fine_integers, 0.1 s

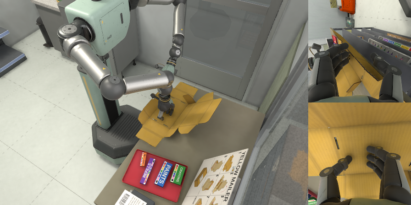R 503 -105 860, 0 2 -100, 4 100 2, 36, tips 0 -28 143, 23 25 146, 0 26 146, -23 25 146. L 392 62 884, 8 -81 -58, 0 58 -82, 54, tips 0 37 145, 23 -36 147, 0 -36 147, -23 -35 146. Base. Camera 888 -810 1934, -35 54 -77, 86 52 -3
50270,-10548,85960,663,31369,265,3615,0,-2828,14342,2303,2546,14589,0,2557,14594,-2303,2493,14601,39153,6245,88441,-622,27286,-14123,5449,0,3662,14493,2303,-3558,14667,0,-3557,14667,-2303,-3549,14641,0,0,0

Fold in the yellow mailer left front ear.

50025,-10542,84912,575,31420,360,3940,0,-2895,14460,2303,2744,14664,0,2768,14671,-2303,2642,14656,40163,8299,88618,500,28357,-13598,5503,0,3633,14468,2303,-3591,14671,0,-3589,14671,-2303,-3588,14672,2,1,2
